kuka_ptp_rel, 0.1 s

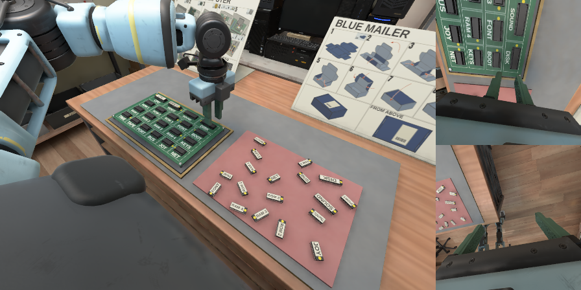R joints 152 57 -86 102 -65 115 -128, 436 -317 284, 0 0 -100, 0 -100 0, 110. L joints 143 57 -111 103 101 -86 127, 506 326 82, 0 1 -100, 99 -11 0, 28. Torso joints 369. Base. Head 39 46. Camera 190 51 411, 53 44 -73, 63 -77 0

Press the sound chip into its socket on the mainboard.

R: PTP_REL {A1 0.05, A2 0.02, A3 0.03, A4 -0.01, A5 0.03, A6 0.05, A7 0.00}
L: PTP_REL {A1 -0.01, A2 -3.25, A3 0.16, A4 0.86, A5 0.53, A6 0.93, A7 2.78}
